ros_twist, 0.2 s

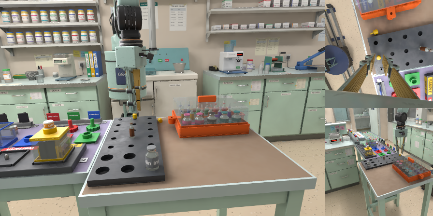R 752 91 75, 0 0 -100, 94 -35 0, 30. Base. Camera 1572 137 306, -96 8 -29, 9 100 -3

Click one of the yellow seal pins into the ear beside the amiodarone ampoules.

twist: {linear: {x: 0.000, y: 0.000, z: 0.000}, angular: {x: 0.00, y: 0.00, z: 0.00}}
gripper: {position: 0.030}
cmd_vel: {linear: {x: 0.000, y: 0.000}, angular: {z: 0.00}}
